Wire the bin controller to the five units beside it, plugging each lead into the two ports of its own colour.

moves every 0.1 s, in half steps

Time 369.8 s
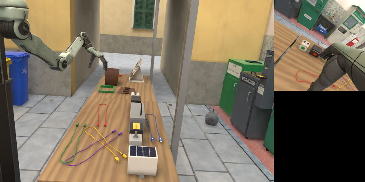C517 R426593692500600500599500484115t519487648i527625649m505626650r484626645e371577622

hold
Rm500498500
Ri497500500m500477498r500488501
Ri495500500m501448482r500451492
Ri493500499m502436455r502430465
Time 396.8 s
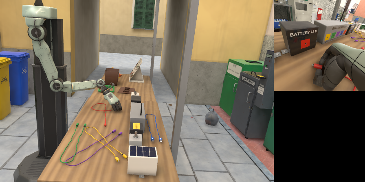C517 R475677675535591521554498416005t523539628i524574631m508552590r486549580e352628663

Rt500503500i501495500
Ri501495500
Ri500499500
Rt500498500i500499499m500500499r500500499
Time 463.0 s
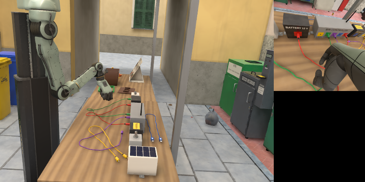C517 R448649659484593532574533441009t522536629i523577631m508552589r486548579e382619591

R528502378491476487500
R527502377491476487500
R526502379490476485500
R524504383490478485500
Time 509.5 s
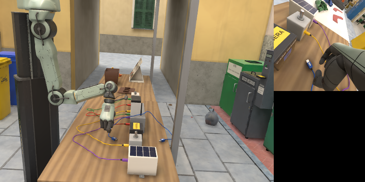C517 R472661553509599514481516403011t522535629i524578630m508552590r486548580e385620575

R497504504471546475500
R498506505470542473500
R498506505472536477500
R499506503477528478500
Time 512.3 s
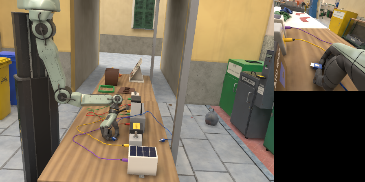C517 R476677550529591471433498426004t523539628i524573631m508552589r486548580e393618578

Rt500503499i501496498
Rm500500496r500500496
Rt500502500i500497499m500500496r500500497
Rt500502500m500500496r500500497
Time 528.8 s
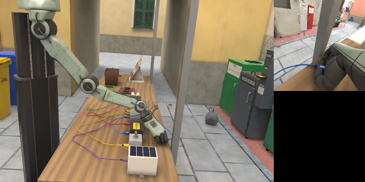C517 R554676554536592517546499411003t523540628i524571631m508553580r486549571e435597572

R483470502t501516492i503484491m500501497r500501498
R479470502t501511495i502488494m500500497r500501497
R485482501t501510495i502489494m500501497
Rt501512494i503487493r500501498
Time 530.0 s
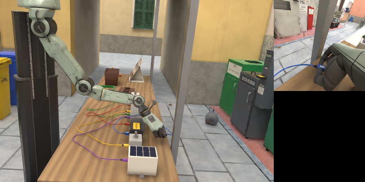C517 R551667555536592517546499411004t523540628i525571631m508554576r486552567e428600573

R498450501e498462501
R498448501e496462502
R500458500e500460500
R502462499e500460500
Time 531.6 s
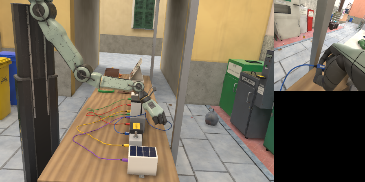C517 R547646555536592517546499411004t523540628i525571631m508554576r486552567e426580573

R435486505499486498500t502510496i502489494
R430484505499476498500t502512495i502487493
R424490507500468500500t502515493i502485491
R417498506501462502500t502517492i503483490
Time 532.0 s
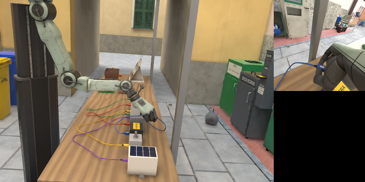C517 R531643556532592523563498422004t523540628i524571631m508554576r486552567e407589572

R419502505503458501500t502519490i504481488
R423502505502454499500t503521489i505479487
R426502506500454500500
R429504504500454500500
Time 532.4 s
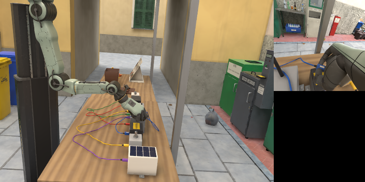C517 R515644558524592532583498444003t523540628i524571631m508554576r486552567e390595570

R434504504503454501500
R434504504503452501500
R434506504500450500500
R432510505500448500500
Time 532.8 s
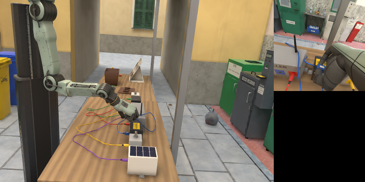C517 R498645559509592538598498482003t523540628i524570631m508554576r486552567e382596570

R428512505503444501500
R424516502503442501500
R423522500501438502500
R421526501501436502500
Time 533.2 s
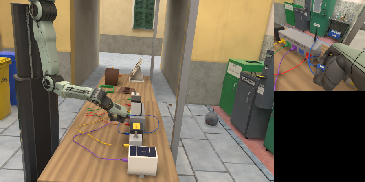C517 R480650560492592539596497526003t524540628i524570631m508554576r486552567e382596568

R422526503501438502500
R422530503501440502500
R424534502502442504500
R427536503500444504500
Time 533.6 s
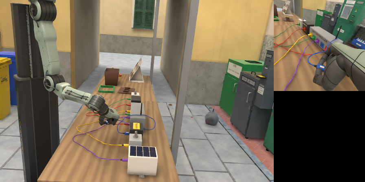C517 R463657560476592532576497565004t524540628i524570631m508554576r486552567e385595565

R431538503499450503500
R437540504501454502500
R438542503501458502500
R448544505499462503500
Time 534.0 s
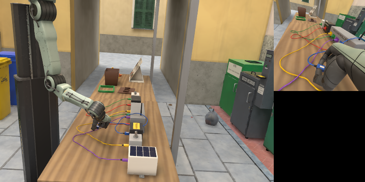C517 R448666560466592522550498587004t524540628i524570631m508554576r486552567e386595564

R487544505499466503500
R525540505498472501500
R539532502500480500500
R537526501500488500500
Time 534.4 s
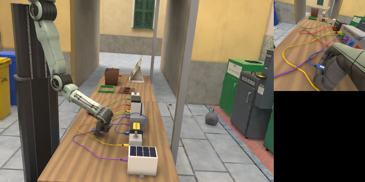C517 R453674561462591515532498595004t524540628i524570631m508554576r486552567e397592559

R524520498
R511516499
R504508498
R502502499t501518490i504483489m500500499
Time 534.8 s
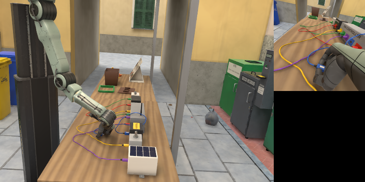C517 R455677561462591514532498595004t524540628i524570631m508554576r486552567e403589557

Rt500514493i503486492m500500498r500501498
Rt500509496i502490495
Rt500507497i502493496r500501500
Rt500502499i500497499m500500501r500499501
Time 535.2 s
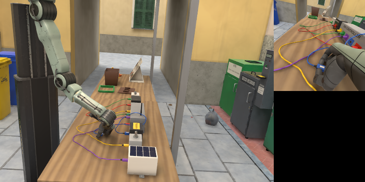C517 R455677561462591514532498595004t523540628i525571631m508554574r486553566e403589557

Rt500499500i499500500
Ri499501500
Rt500499500
Rt500499500i500501500
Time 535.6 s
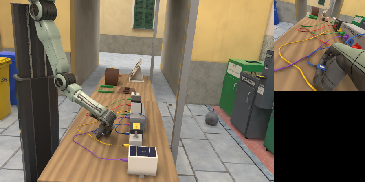C517 R455677561462591514532498595006t523538628i524572631m508554575r486552567e403589557

Rt500497500i499503500
Rt500493500i499509499m500499504r500499504
Rt499488500i498513499m500499507r500498506
Rt499487501i499512499m500500507r500499506
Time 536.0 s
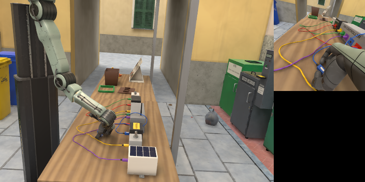C517 R455677561462591514532498595020t523529628i523583630m508553580r486550571e403590557

Rt498490500i499505500m500500507r500499507
Rt498494501i500500501m500500506r500499506
Rm500499506r500499505
Ri500499500r500499503
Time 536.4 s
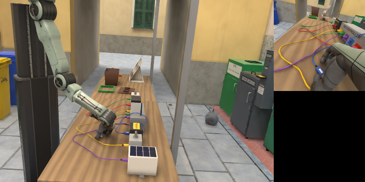C517 R455677561462591514532499595028t522522628i522585631m508553588r486549579e403590557

Rt500505501
hold
Rt500505500
Rt499502500i500498500
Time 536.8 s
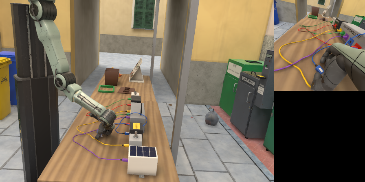C517 R455677560462591514532499595023t523526629i522585630m508553589r486548580e403590557

Rt500509498i502490497m500500498r500501498
Rt501516495i503483493m500500496r500500496
Rt499500501i499503501m500500501r500500501
Rt499494502
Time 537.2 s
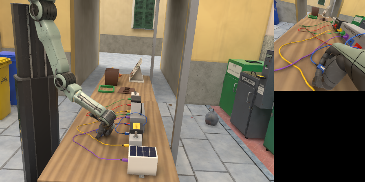C517 R455677561462591514532498595012t523534627i524578629m508552588r487548578e403590557

R500498500t499491503i498512504
R500490500i499504501m500500502
R500476500t500497501i500501500
R500460500t500499500
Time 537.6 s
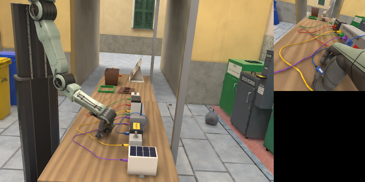C517 R455673561462591514532498595022t522527629i522585631m508552590r486548580e402590558

R498448501t500501500
R500450500m500500499
R500462500
R500478500
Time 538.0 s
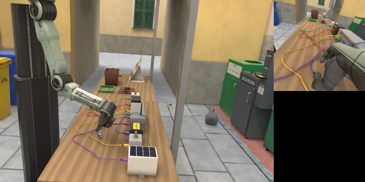C517 R455664561463592514532498595021t522528629i522585631m508552590r486548580e398592560

hold
hold
hold
hold
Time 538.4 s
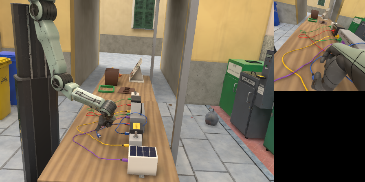C517 R455663561462591514532498595021t522528629i522585631m508552589r486548580e398592560

hold
hold
hold
hold
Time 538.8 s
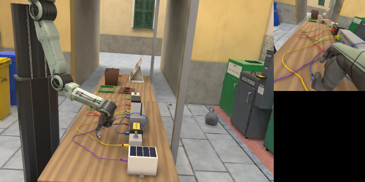C517 R455663561462591514532498595021t522528629i522585631m508552589r486548580e398592560

hold
hold
R500498500497504506500t500503500i500496500
R500498500494510514500t500505500i500495500
R502496499490516524500i501495500
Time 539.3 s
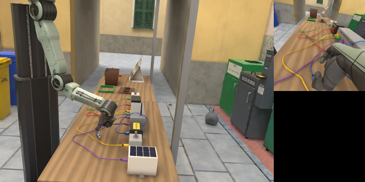C517 R455663561458590514535502594017t522530629i523582631m508552589r486548580e398591560

R502496499485522531500i501495500
R502496499480528535500t500502499
R499496498476532540500i500498500
R499496498474536541500t500502500
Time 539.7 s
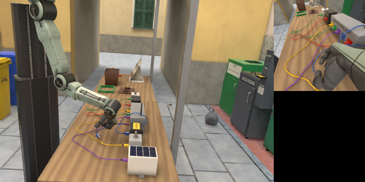C517 R454662560437577512550527582011t522534629i524577631m508552589r486548580e402590559

R499496498473538539500t500502499i500496498m500500499r500500499
R499496498471540536500t500499500i500499500m500500501r500500499
R499494498470540532500t500501500i500501500m500500501r501500500
R497494499468542529500r500500501
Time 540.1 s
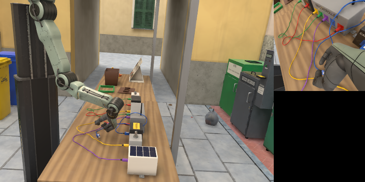C517 R453660560422560519559558556010t522535628i524576630m508552590r487548579e404590560

R497496499466544525500
R497496499466544521500
R497494499465546519500
R496494500466548516500
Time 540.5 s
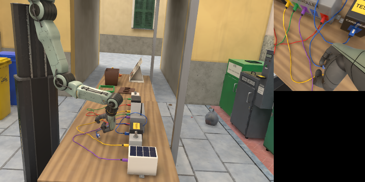C517 R453659560421554530560577521009t522536629i524577630m508552590r487548580e399592563

R497494499466548513500
R496494500466548513500
R496496500465550512500
R493498499466550509500
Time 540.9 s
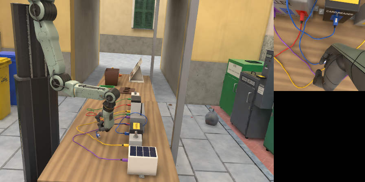C517 R452657561432557546549582472009t522536629i524577630m508552590r486548580e393594566

R494496501468550508500
R494496501467550506500
R492498502468550504500
R493500504467552502500
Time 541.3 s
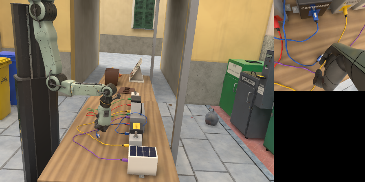C517 R451657561449567554528572437009t522536629i524577630m508552590r486548580e385595570

R493500504467552502500
R495502503467550502500
R495502503468550499500
R495504503466550496500
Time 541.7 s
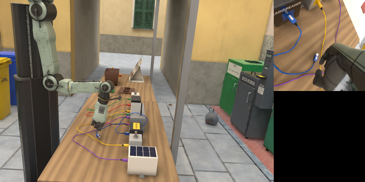C517 R451658562468579552502555417009t522536629i524577630m508552590r486548580e380596573

R496504502465550494500
R497504504465548494500
R497504504464548492500
R497506504462546489500
